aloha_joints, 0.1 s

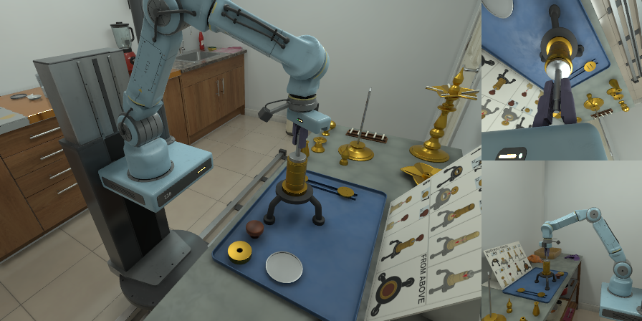R joints 4 28 17 88 -30 77 -70, 583 69 240, 0 1 -100, -89 46 1, 11. Torso joints 482. Base. Camera 786 -509 552, -46 71 -52, 85 53 -3
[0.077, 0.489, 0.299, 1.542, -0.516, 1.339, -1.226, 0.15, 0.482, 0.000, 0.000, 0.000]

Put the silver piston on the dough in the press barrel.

[0.076, 0.490, 0.299, 1.548, -0.514, 1.330, -1.222, 0.00, 0.483, 0.000, 0.000, 0.000]
